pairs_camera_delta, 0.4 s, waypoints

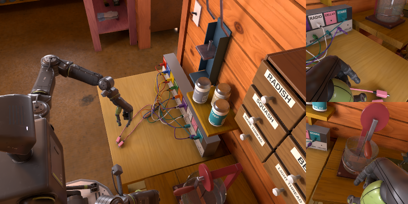R -20 326 853, -3 29 96, 100 -4 4, 12, tips 15 28 125, 15 65 125, 6 44 74, -10 41 66, -22 39 59. L -149 113 1240, -10 96 25, -99 -12 5, 12, tips 15 -28 125, 15 -65 125, 6 -44 74, -10 -40 66, -21 -39 60. Base. Camera 1125, 1 -62 -78

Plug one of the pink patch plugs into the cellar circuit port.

R: position x=+0 y=+0 z=+0 grip=+1 thumb thumb_x=+0 thumb_y=-1 thumb_z=+0 index index_x=-1 index_y=+1 index_z=+0 middle middle_x=+0 middle_y=+0 middle_z=+0 ring ring_x=+0 ring_y=+0 ring_z=+0 little little_x=+0 little_y=+0 little_z=+0 | L: position x=-17 y=+6 z=+14 rotation rx=-2.5 ry=+6.8 rz=+6.9 grip=-1 thumb thumb_x=+1 thumb_y=+0 thumb_z=+0 index index_x=+0 index_y=+0 index_z=+0 middle middle_x=+0 middle_y=+0 middle_z=+0 ring ring_x=+0 ring_y=+0 ring_z=+0 little little_x=+0 little_y=+0 little_z=+0 | base forward=+0 left=+0 turn_left=+0.0
